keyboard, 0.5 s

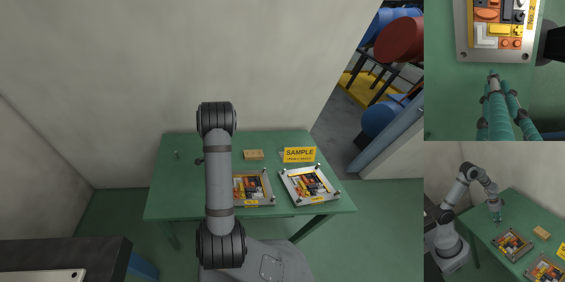R 48 752 470, 15 99 2, 73 -10 -68, 24. Base. Camera 1696, 0 72 70, 100 0 0

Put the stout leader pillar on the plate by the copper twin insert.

> d49 f10 s82 i2 e28 l5 x15
